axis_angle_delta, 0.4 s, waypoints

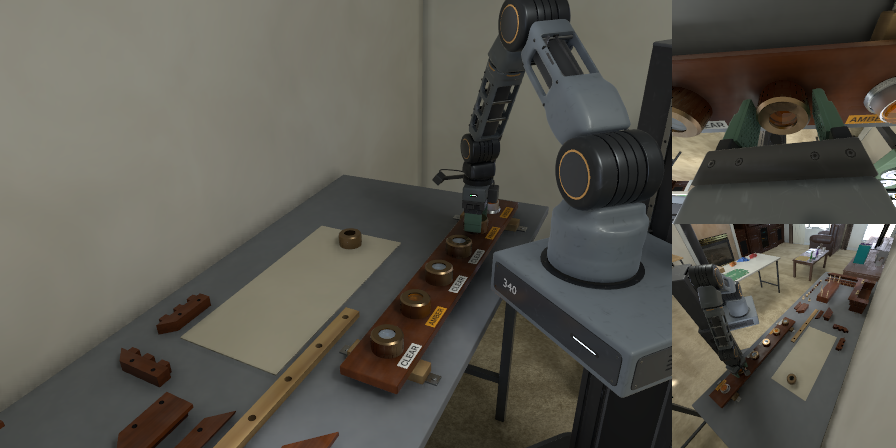R -5 -420 866, 0 1 -100, -70 -71 -1, 65. Base. Camera 705 584 1474, -29 -85 -45, -93 36 -6

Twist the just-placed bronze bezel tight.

position: 0.0 0.1 0.0; rotation: -0.01 0.00 1.00 55.7
base: 0.0 0.0 0.0
